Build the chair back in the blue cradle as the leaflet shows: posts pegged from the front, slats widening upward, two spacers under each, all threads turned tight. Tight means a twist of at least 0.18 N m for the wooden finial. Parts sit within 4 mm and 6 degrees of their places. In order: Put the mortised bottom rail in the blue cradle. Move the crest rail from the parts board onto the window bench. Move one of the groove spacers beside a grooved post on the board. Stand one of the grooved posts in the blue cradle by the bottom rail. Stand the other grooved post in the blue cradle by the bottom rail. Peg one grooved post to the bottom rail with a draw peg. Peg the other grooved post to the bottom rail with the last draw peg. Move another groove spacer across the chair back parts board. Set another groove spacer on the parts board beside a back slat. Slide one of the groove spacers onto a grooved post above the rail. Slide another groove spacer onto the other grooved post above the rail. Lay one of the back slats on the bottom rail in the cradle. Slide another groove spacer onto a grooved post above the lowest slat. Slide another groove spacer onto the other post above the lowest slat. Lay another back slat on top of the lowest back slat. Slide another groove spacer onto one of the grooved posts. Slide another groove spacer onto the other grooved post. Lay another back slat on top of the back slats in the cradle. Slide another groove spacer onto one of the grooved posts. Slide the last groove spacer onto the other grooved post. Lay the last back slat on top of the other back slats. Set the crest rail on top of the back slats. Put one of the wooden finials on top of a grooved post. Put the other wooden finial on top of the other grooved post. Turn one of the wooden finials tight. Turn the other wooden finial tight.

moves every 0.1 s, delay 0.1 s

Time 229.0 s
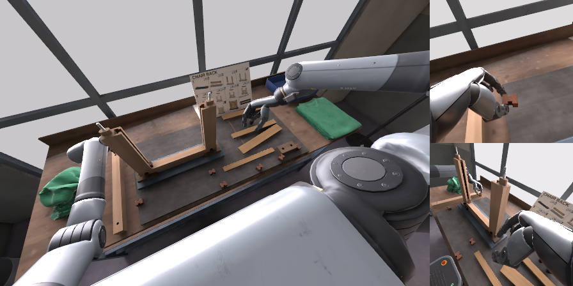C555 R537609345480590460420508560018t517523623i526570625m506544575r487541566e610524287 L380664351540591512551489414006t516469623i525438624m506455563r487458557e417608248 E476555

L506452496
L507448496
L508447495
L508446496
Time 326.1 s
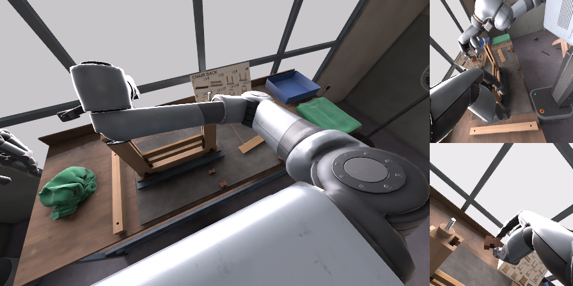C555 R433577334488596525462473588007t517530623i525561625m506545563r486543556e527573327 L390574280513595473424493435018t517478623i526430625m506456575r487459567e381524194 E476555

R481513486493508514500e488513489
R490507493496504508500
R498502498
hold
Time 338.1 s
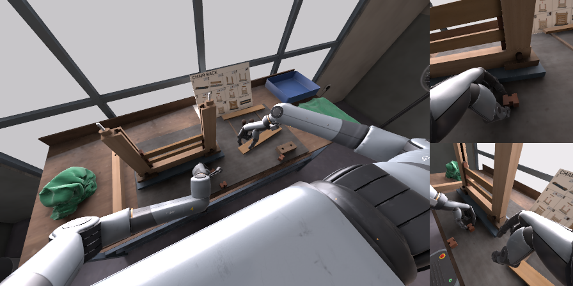C555 R537642346482589459419510558018t517522624i526570625m506544575r487540567e614570284 L491678325538591519563490423012t517474623i525435625m506456575r487459567e417606249 E476555

Li500504500
hold
Lt501491498i499509497m500500498r500500498
Lt502484495i499516494m500500497r500500497
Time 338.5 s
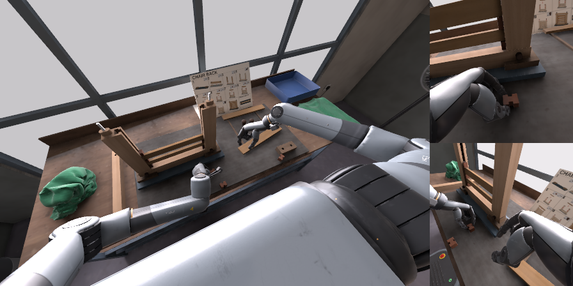C555 R537642346482589459419510558018t517522624i526570625m506544575r487540567e614570284 L491678325538591519563490423009t517473624i525438625m506456575r487459567e417606249 E476555

Lt502481494i499517493
Lt503481494i499519493m500500497r500500497
Lm500500497r500500497
Lm500500497
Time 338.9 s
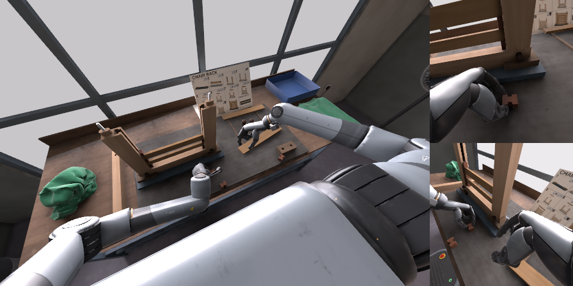C555 R537642346482589459419510558018t517522624i526570625m506544575r487540567e614570284 L491678325538591519563490423006t515470623i525439625m506456571r487459563e417606249 E476555

Lm500500497r500500497
hold
Lm500500497r500500497
hold
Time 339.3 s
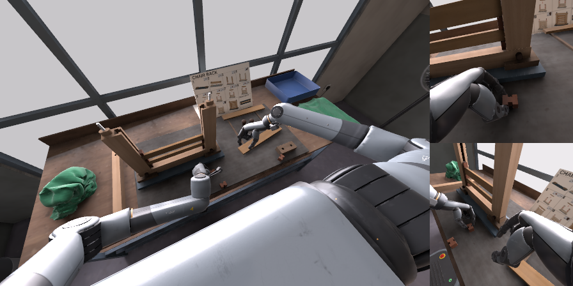C555 R537642346482589459419510558018t517522624i526570625m506544575r487540567e614570284 L491678325538591519563490423006t515471623i525439625m506456567r487459559e417606249 E476555

Lt505482495m500500497r500499498
hold
L500497500
L500491500m500499498r500499499
L500484500
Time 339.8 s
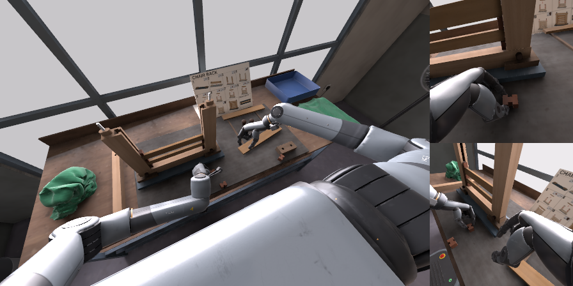C555 R537642346482589459419510558018t517522624i526570625m506544575r487540567e614570284 L491678325538591519563489423007t515471623i525440625m506456565r487458558e417606249 E476555

L500478500
L500479500e493494504
L500483500
L500484500
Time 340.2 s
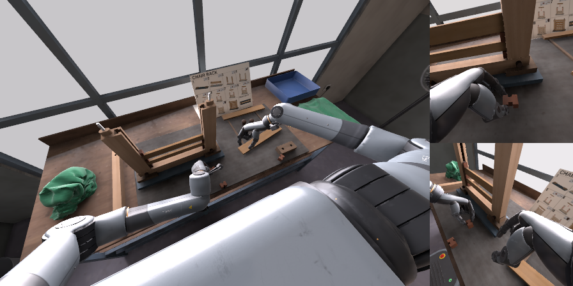C555 R537642346482589459419510558018t517522624i526570625m506544575r487540567e614570284 L491669325538591519563490423007t515471623i525440625m506455563r486458557e414604250 E476555

L499480502
L498472504501500501500
L499462505501500502500e494489510
L499454506501500502500e493486513
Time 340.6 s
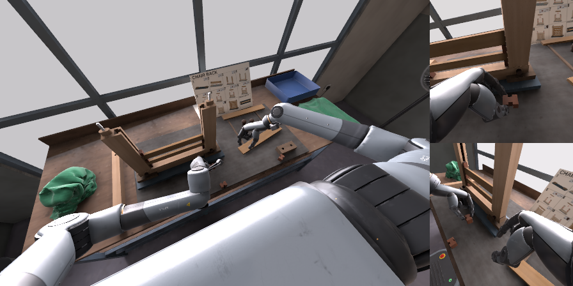C555 R537642346482589459419510557018t517522624i526570625m506544575r487540567e614570284 L491660326537591519563490423007t515471623i525440625m506455563r486458557e412602251 E476555

L498450507501500503500e494486514
L498449508501501503500e496486514
L498449508501501503500e498485515
L498449509501500503500t506481494i499519492e499485515
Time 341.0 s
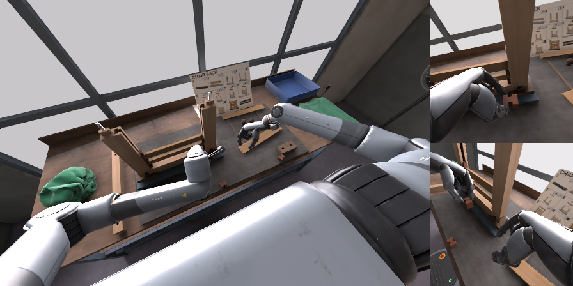C555 R537642346482589459419510558018t517522624i526570625m506544575r487540567e614569284 L490639329534592521563494423007t515471623i525440625m506455563r486458557e409596257 E476555

L498450509501500503500e501484516
L498450509501500503500e502483517
L497449510501501503500e503482518
L497449511502501503500e504481518
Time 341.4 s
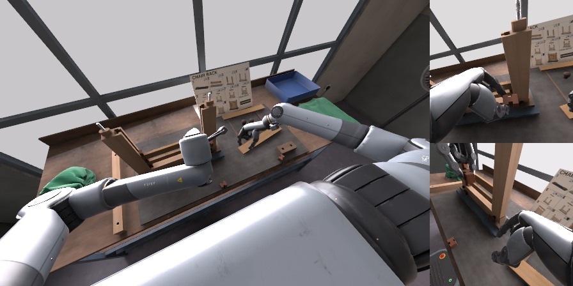C555 R537642346482589459419510557018t517522624i526570625m506544575r487540567e614570284 L489618333530593522563498423007t517471623i525440625m506455563r486458557e409590263 E476555

L497450512502500504500e505480519
L496451513502500505500e507478519
L496451515502501505500e507476518
L495454519503501506500e506473518
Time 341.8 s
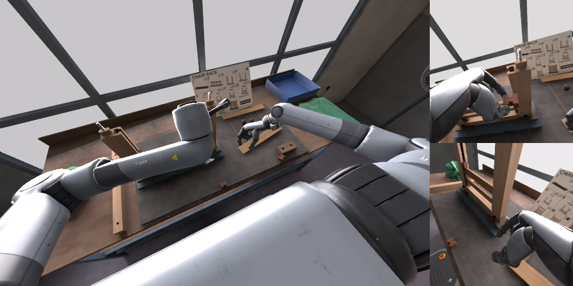C555 R537642346482589459419510557018t517522624i526570625m506544575r487540567e614569284 L487596338525594524563504422007t517471623i525440625m506455563r486458557e412581271 E476555

L494459523504501507500e506472517
R500499500 L493473527505501508500
L492489529505501509500
L493504525505501508500
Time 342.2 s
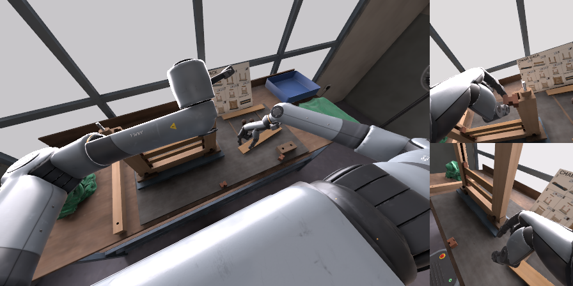C555 R537642346482589459419510558018t517522624i526570625m506544575r487540567e614569284 L484579348516594529560514421007t517471623i525440625m506455563r486458557e414570278 E476555

L495512519504501506500
L496511511503501504500
L498505504
hold
